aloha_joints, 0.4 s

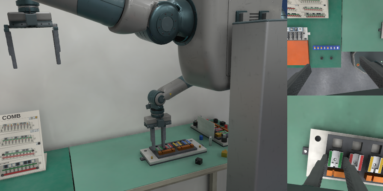R joints 60 12 -106 97 -123 74 -78, 446 24 54, 1 0 -100, -14 -99 0, 42. L joints 9 108 1 117 110 -91 26, 401 529 534, 0 0 -100, 0 -100 0, 128. Torso joints 928. Base. Camera -500 593 608, 86 -45 -25, -48 -88 -5
[0.162, 1.881, 0.015, 2.048, 1.926, -1.587, 0.458, 1.00, 1.054, 0.209, -1.851, 1.690, -2.152, 1.288, -1.356, 0.33, 0.928, 0.000, 0.000, 0.000]

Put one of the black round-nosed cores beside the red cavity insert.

[0.164, 1.881, 0.015, 2.050, 1.927, -1.588, 0.459, 1.00, 1.012, 0.335, -1.799, 1.970, -2.228, 1.430, -0.901, 0.33, 0.928, 0.000, 0.000, 0.000]
